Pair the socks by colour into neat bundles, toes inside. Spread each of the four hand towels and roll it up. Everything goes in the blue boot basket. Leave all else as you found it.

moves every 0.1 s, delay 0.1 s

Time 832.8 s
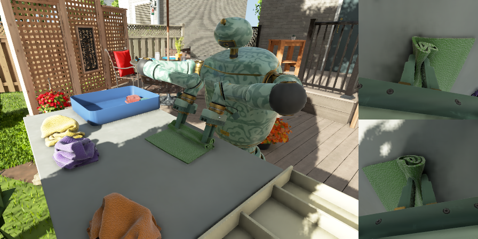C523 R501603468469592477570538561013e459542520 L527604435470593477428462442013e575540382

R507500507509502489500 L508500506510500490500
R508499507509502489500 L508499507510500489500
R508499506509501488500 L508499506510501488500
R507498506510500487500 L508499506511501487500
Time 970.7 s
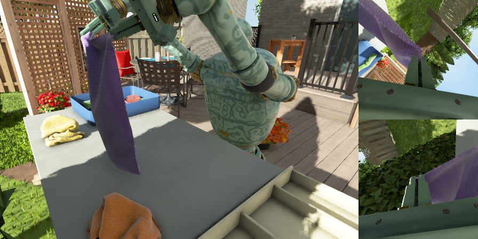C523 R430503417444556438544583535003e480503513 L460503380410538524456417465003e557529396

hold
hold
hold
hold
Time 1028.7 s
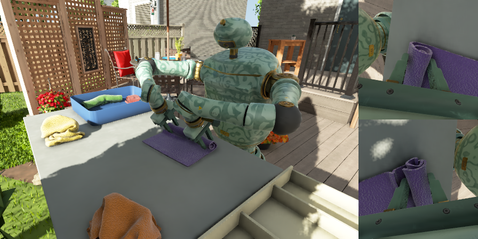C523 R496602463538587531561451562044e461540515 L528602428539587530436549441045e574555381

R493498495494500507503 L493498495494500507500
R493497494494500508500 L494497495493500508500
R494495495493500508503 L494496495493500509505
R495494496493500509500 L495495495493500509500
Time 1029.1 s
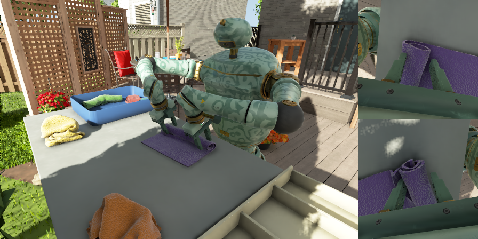C523 R493601460528593523566464566050e461537517 L525601426528594522431535437050e575554381

R495494496493500509503 L495494496493500509503
R496491496493500509500 L496491497493500509500
R497486497493500509503 L497486498493500508503
R497484498493500508500 L498484498493500508500
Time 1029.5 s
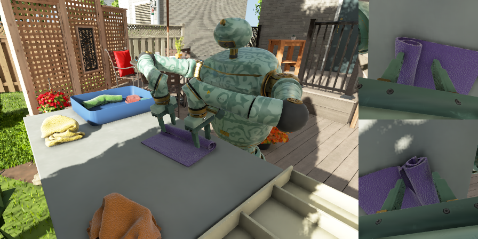C523 R491597458514598512570481569056e461532520 L523597424515598512427519434056e577551380

R498485499493500508500 L498486498493500508500e504494498
R502491502494500508500 L502491502493500508500
R506496505494500508497 L506496505494500508497
R509498506494500508500e500492507 L508499507494500508500
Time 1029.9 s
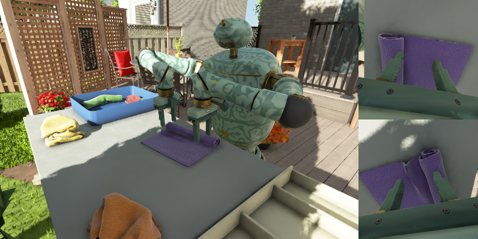C523 R491593459502600502571497570052e461528523 L524593425503600501426503433053e580549379

R509498506494500508500e501492505 L509499507494500508500
R508499507494500507500e501493505 L508499506494500507500
R508499507494500507500 L508499506494500507500
R508498507494500508500 L508499507494500507500
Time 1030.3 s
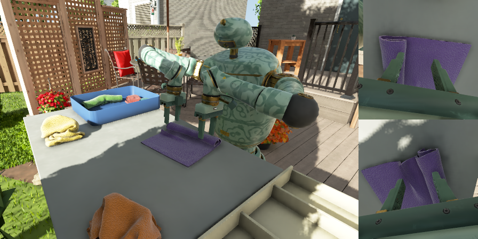C523 R495592462491599493571512570053e461525525 L527593428491599492427488433053e582548378

R508498506494500507497 L508498507494500507497
R505499503497500504500
L502499501499500501500
R500500500500500500500 L501500500
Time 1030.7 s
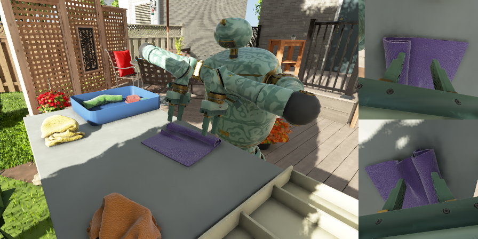C523 R497592463484598488570520569050e462523525 L529592429484598486428479434050e582546378

hold
R501499501
hold
hold
R502504504499498500500 L504505507499498499503
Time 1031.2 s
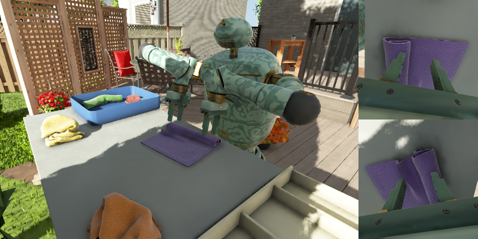C523 R497592463484598487570520569050e462523526 L529592429484598486428479434050e582546378

R503509507499497501497 L508509514497495497500
R503511508499496501500 L509510516497494497500
R504510508498496500500 L509510515497494497500
R505510507498496500500 L510511515497495496500
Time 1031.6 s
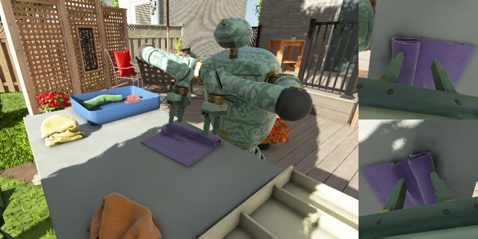C523 R498596466484598485566522572047e460526527 L532596435489598482432479430053e574543382

R504510507499496501500 L509511515497495496500
R503511505 L506511510e486504507
R502512502 L502512504
R501513500 L500513500
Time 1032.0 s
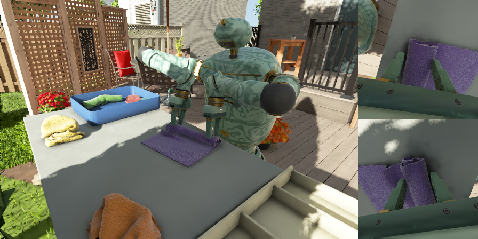C523 R500601469484597483563524574047e459529527 L535602440494597478435479427053e568544385

R500512500499500500495 L500512500500500500495
R499507500 L500507499499500501500
R499503500498500501491 L499502498498500502492
R498501499498500502500 L499501498498501502500
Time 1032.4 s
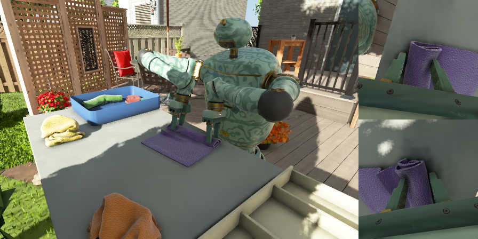C523 R499605468483597481563525574037e459531527 L535605439493597477436478427042e568546385

R498500499498500502493 L498501498498501501492
R499500498498500502500 L498501497498500501500
R499501499498500502496 L499501498498500502494
R498501499 L499501498
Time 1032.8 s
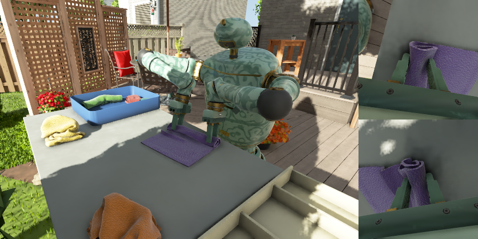C523 R499605467480595478562530573027e459531526 L534605438490596473436473428029e567545385

R498500499499501501495 L499501498499500501494
R498500499499501501500 L498501497
R498500499499500501494 L499501497499500500492
R498500499499500501500 L499501497499500501500
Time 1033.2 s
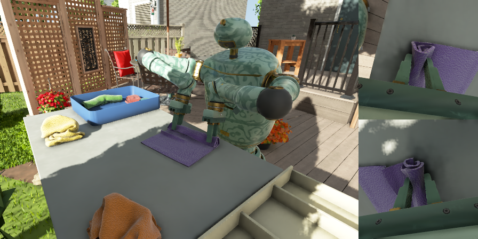C523 R498605467479595476561532572020e459531526 L533605438488595472436471429020e567545385

R499500499 L499501498499500501500
R499500499500500501500 L499501498499500500500
hold
L500501499500500500496
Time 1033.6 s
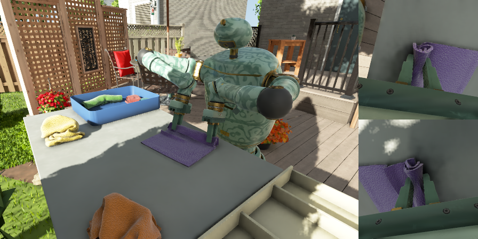C523 R498604466478594475561534572019e459530526 L533605437487595471436469429019e567544385

R499501500500501500492 L500501499500500500492
R499500500
hold
R499501500
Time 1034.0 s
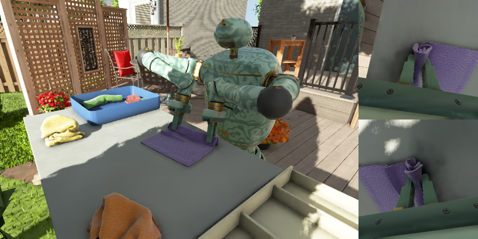C523 R498604466478594475561534572015e459530526 L533605437487595470436469429015e567544385

R499501500500500500492 L500501500500500499492
L500501499
hold
hold
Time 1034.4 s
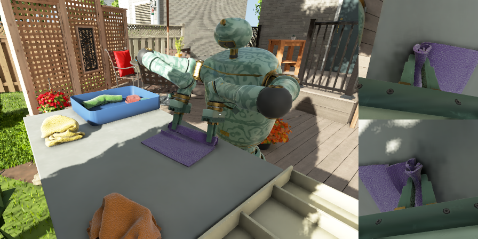C523 R498604466478594474561534572013e459530526 L533605437487595470436469430013e567544385

R502500502505501497500e502497497 L501500499505501499500
R505498504509502494500 L502498499510501497500
R508496505511502493500 L503497499512501496500
R508496506511502493500 L503496500511501496500
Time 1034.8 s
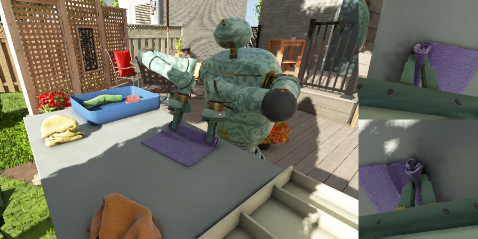C523 R499603467482597482564525573012e460529525 L533604436489597480435478428013e573548382

R507496505510502491500 L503496501510501494500e514511494
R506496504509502490500 L502496501510502491500
R505495504509502489500 L502496500510502490500
R505496505509501489500 L502495500509501490500
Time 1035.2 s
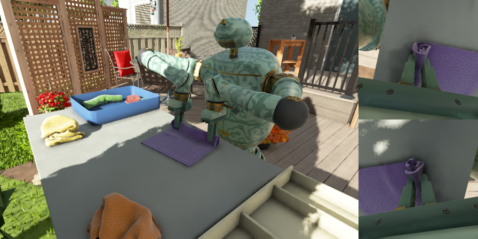C523 R502601469495600497568505573012e459530525 L534602437500600496432497427013e578551380

R506495504509501489500 L502494500509501491500
R505495504509502489500 L502495500509502491500
R504497503509502489500 L502497500510501490500
R502499502509501489500 L500498500510501490500
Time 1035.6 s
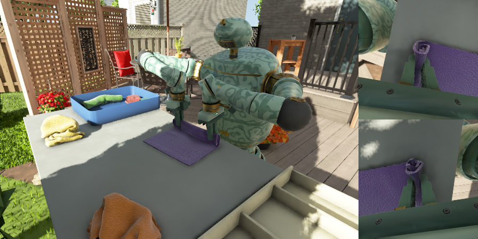C523 R504599470512599511568484571012e459533525 L535600436514599509431517430013e579551380

R501499501509501489500 L500499499509501490500
R501499501509501489500 L501499499509501490500
R502499501509501490500 L501498499510501491500
R501499500509501490500 L500499499509501491500
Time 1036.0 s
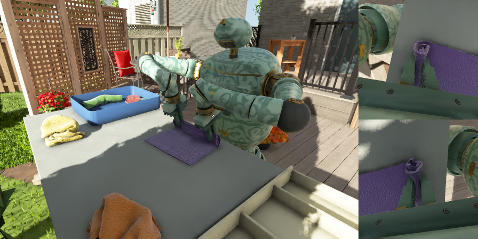C523 R504599471528593523565464567012e459536522 L534600436529593523434537434013e578553380

R499503499508501490500 L499503499508501491500
R497506499507501491500 L497506498507500491500
R496506497505500495500 L495505496504500494500
R495504496 L495504495
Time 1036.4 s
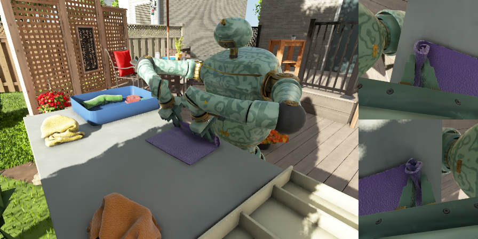C523 R503600470541585533560448561012e459540519 L533601435541585533440553440013e575554381

R495503497 L496503496
R497502498 L497502498
R498502498 L498502498
R498502499 L498502498
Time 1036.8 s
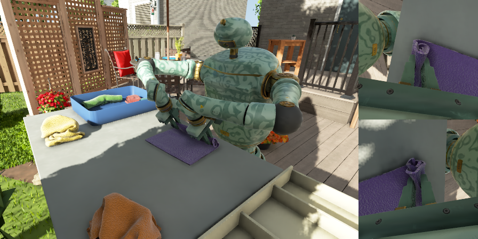C523 R502602468541585534559447561012e460541518 L531602433542585533440553440013e574555382

R498501499
hold
hold
hold
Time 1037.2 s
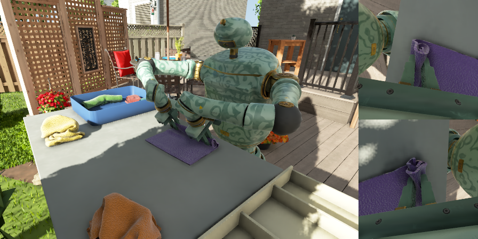C523 R501602468541585534559447561012e460541517 L531603433542585533440553440013e574555382

R498499499498500501510 L498500498499500503510
R496499498496500503519 L496499496497500505518e502503499
R496499497496500504500 L496499496496500505500
R496498496496500505505 L496498497496500505505
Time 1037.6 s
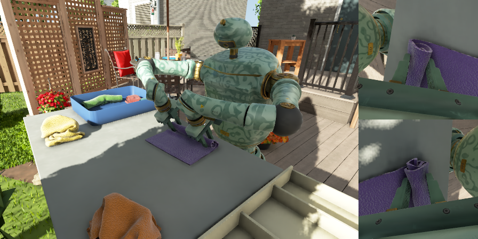C523 R500602467538587530561452563031e460540519 L529603432537588530437548439031e575556381

R495497495496500504500 L495498496496500504500
R494498495497500504506 L494498495497500504506
R493499494497500504500 L493498494497500504500
R494499494497500503500 L494498494497500503500
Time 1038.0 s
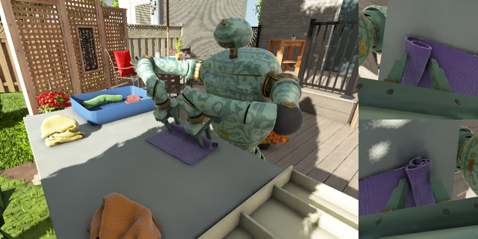C523 R497601464532591526564459565042e460538519 L527602429532591526434541436042e575555381

R494498494497500504500 L494499494497500504500
R493499494497500505505 L493500494497500504505
R493499494497500505500 L494500494497500504500
R494499495497500504500 L494499494496500504500
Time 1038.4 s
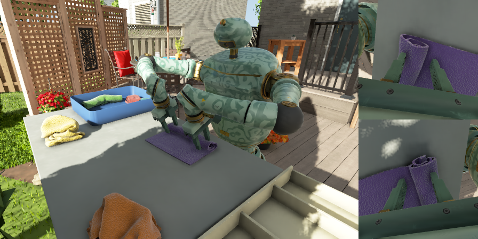C523 R494601461527594521566466567047e460536518 L524602427526594522432534435047e575555381

R497499497 L496499496497500503500
R499500499499500501500
R500500500
hold
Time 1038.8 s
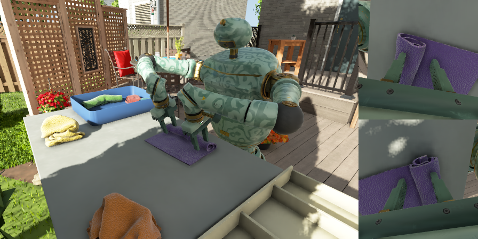C523 R493601460524595520567469567047e460536518 L523602425524595519431531434047e575554381

hold
R499495500497500504500 L500495500497500504500
R498490499494500507503 L499491500494500507500
R498488498492500509500 L499488500493500509500
R499489499492500510500 L499489499493500509500
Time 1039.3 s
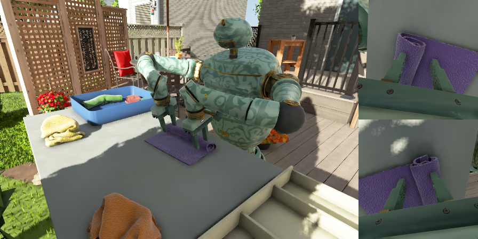C523 R492598460518597514569478569050e460533521 L522599425517598514430522432047e576552380

R503491501492500510500 L502492502492500510500
R507493504491500511500 L506493505491500511503
R508493505490500512500 L509493506490500511500
R508493506491500512500 L509494506490500512500e506498498
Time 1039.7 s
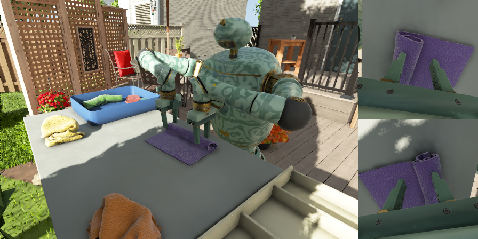C523 R494595461501600500571499570050e460528525 L523596426501600501428501431050e580549379

R509493506491500512500e503485505 L508494506491500512500
R508494505491500511500e505485502 L508494505492500510500
R505496503495500506500 L505496504495501506500
hold
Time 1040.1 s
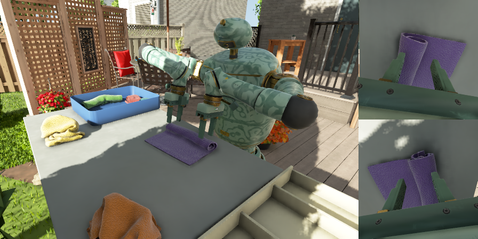C523 R497593463484598487570520569050e462523526 L527593429484598488429480432050e581548378

L500500500500500500500
hold
R502500501 L501500501499500500503
R504505502499500502500 L502506503498500501500
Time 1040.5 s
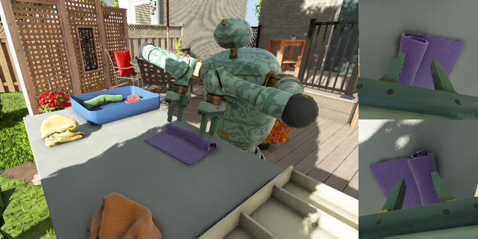C523 R497592463484598487570520569050e462523526 L527593429483598487429479433050e581548379

R507511502498500504503 L503512506497500501503
R509513502497500504500 L504514507497501501500
R509513503498499503500 L504513507497501502500
R505513502499500502500 L502513505
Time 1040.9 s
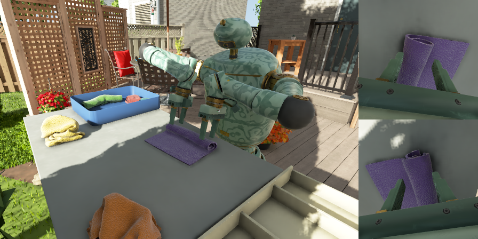C523 R500597464480597484568526568053e462525522 L528598431482597483429475434055e579551379

R502513500499500501500 L501513502499500500500
R501513500 L500513500
R500513501500500500494 L500512500500500500493
R499507500499500501500 L500507500499500501500
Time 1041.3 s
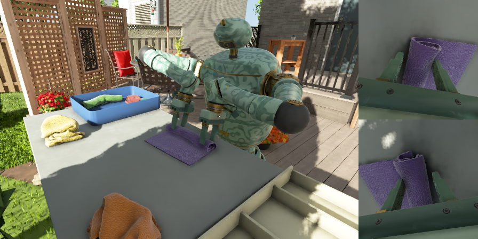C523 R501603464478596483568527568053e462528520 L528604432481596482429474435055e578555380

R499502499499500502489 L499502499499500502487
R499500499499500502500 L498500498498500502500
R498500499498500502493e499504500 L498500498498500502492
R498500499498500502500 L498500499498500502500
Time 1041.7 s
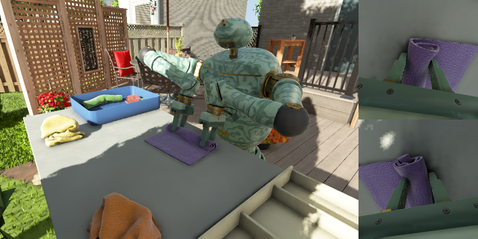C523 R500604463476595481567531567034e462528519 L528605431478595479430470435035e578555380

R498501499499500502495 L498500499498500502495
R498500499499500502500 L498499498499500502500
R498500499499500502494 L498500498499500502493
R498500499 L498500498
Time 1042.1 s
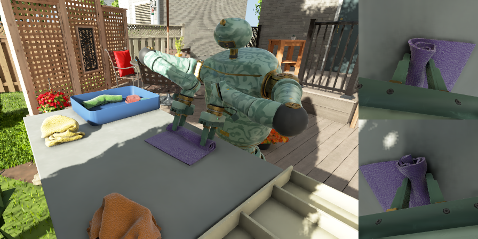C523 R499604463473594478566535567025e462528519 L527605430475594477431466436026e578555380

R498500499499500501494 L499500498499500501494
R498500499 L499500498499500501500
R498500499499500501500 L499500498499500501500
hold
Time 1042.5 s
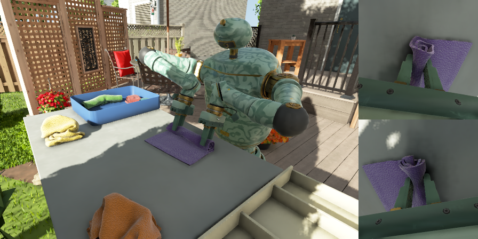C523 R499604463472593477565536566021e462528519 L526605430473593476432464437021e578555380

hold
R499500500500501501492 L500501499500500500492
hold
R499501500501500500500 L500500499
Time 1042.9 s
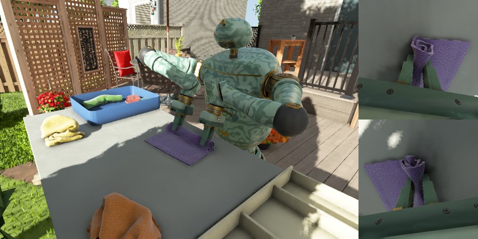C523 R498603462470593476565538566017e463528519 L526605430473593476432464437018e578556380

hold
R500500500500500500492 L500500499500500500491
hold
R499501500
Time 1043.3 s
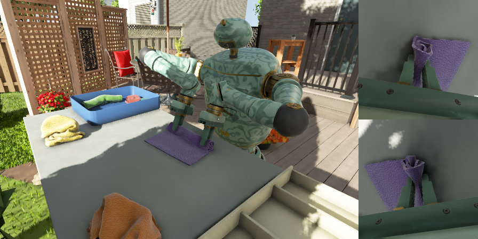C523 R498603462471593477565537566014e462528519 L525604430473593476432464437016e578556380

hold
hold
R502500502503500496500 L502499501503500496500
R505499504507500491500 L505497503506500492500
R506498505508501490500 L506496504508500490500
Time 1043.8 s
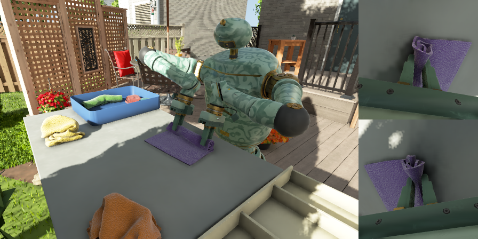C523 R499603462474594479566533567014e462529520 L526604430476595479430468436015e578555380

R506497506508501490500 L507496505508500490500
R505496505509500489500 L506495504508500490500e501499500
R505495504509500488500 L505494504509499489500
R505495504510500488500 L505494503510499489500
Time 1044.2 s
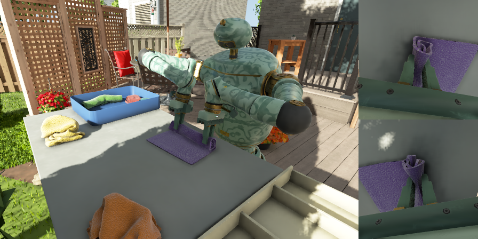C523 R501601464490599492570513570014e460531522 L529602432491599491427488433015e579553379

R505494504509500489500 L505494504509500489500
R505494504509500489500 L505494504509500489500
R504494504509500488500 L504494504509500489500
R503496502509500488500 L503496502510500489500
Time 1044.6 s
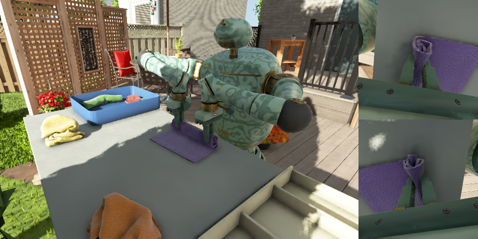C523 R503599466507600505571491570014e460533522 L530600433508600505427509433015e578551380

R501499501509500489500 L502498501510500489500
R501499501509500489500 L502499500509499489500
R501499502510500489500 L501499501509500489500
R501499501509500489500 L501498501509500489500
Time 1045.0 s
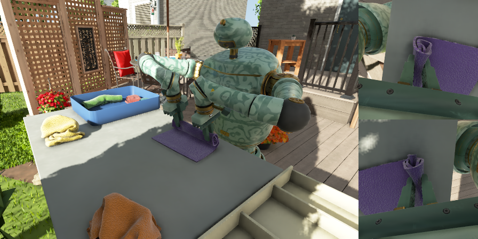C523 R504598466524595519567470567014e460536520 L531599433524595519430531435015e577552380

R501499501509500489500 L501499500509500489500
R499502500509500489500 L499502499508500490500
R498506498508500491500 L498506498507500491500
R496507497505500495500 L496506496504500494500
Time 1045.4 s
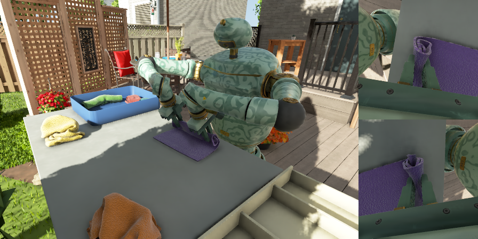C523 R503599466539587531561450562013e461540516 L531599433539587531436549441015e574553381

R494505496 L495505496
R495503497 L496503497
R497502498 L497502497
R498502498 L498502497
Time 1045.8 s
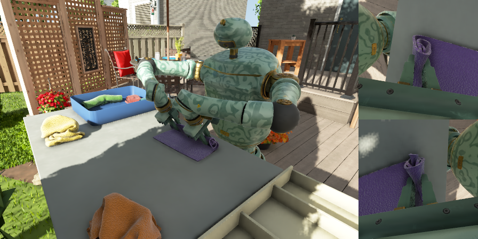C523 R501601464541585534559447561014e461541515 L529602432542585532438553442015e572554382

R497503498499500500510 L498501498500500500510
R496502497498500502507 L496501498498500502507
R495500497497500504512 L495500497497500504511e501504500
R496500497496500505500 L496499496496500505500
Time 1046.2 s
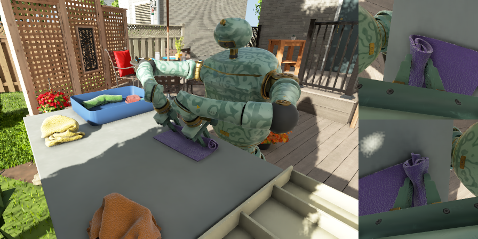C523 R500602463540586532560449561021e461541515 L527602430540586531437550441027e572555382

R495500496496500505514 L496500495495500506504
R494499495497500504500 L494499495
R494498494497500503504 L494499495498500502504
R494498494498500503500 L493499494498500502500
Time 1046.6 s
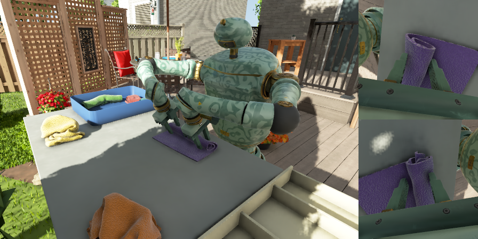C523 R497602461534590528563456564044e461539515 L524602428534590527434543439045e572555382

R493498494498500502503 L493498494498500503503
R493499494498500503500 L494498494498500503500
R493499494497500504500 L494499494497500504500
R494499494496500504500 L493499494496500505500
